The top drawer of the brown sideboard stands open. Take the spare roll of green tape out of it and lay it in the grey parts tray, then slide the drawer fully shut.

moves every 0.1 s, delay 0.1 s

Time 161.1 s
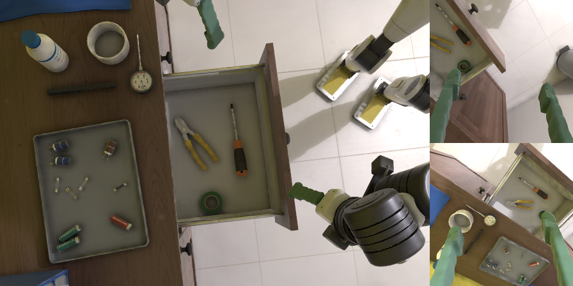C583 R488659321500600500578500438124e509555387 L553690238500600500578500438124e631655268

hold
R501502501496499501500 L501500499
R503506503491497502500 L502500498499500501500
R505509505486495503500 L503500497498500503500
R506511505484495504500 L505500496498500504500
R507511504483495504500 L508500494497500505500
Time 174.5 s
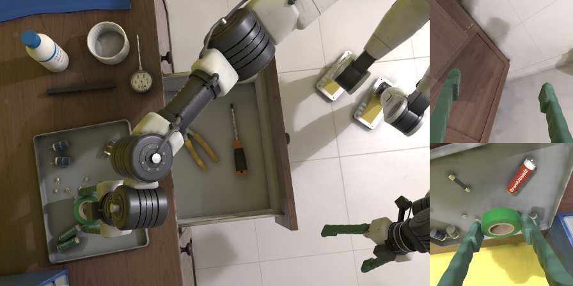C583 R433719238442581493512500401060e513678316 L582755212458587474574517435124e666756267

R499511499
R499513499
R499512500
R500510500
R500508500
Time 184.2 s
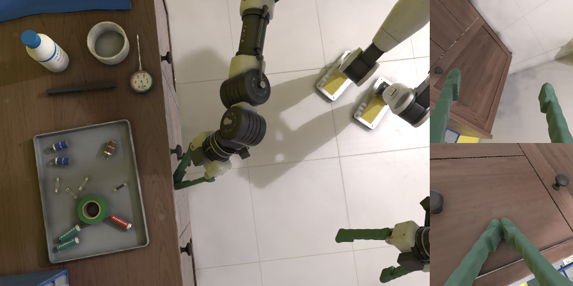C583 R478750252440566454543478413000e528714370 L583727213457587474574517435124e667727270

R506499502
R521499503500500500500
R539500503
R546499504501500500540
R545500505501500500540
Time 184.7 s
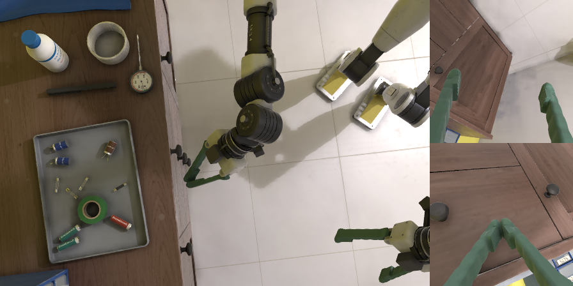C583 R492749254440566454543478412000e527714373 L582727213457587474574517435124e667727270

R538501504500500500540
R528501503500500500540
R518500502500500500540
R510500501500500500540
R504500500500500500540
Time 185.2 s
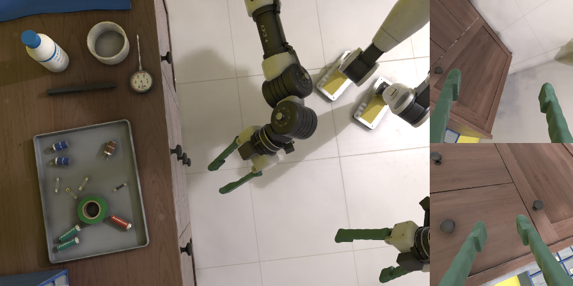C583 R505749256440566454543478413063e523710372 L582727213457587474574517435124e667727270

R500501500501500500527
hold
hold
hold
hold
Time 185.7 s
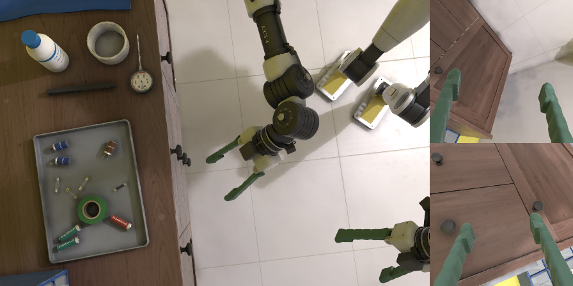C583 R505750256440566454543479412090e523710371 L582727213457587474574517435124e667727270

hold
hold
hold
hold
hold
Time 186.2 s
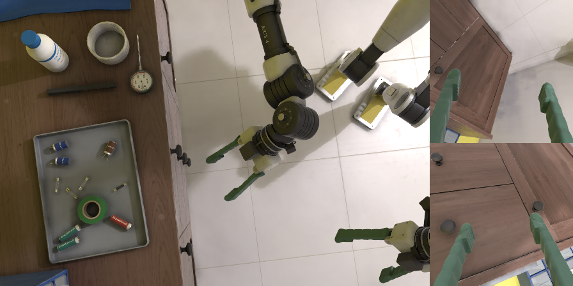C583 R505750256440566454543479412090e523710371 L582727213457587474574517435124e667727270

done
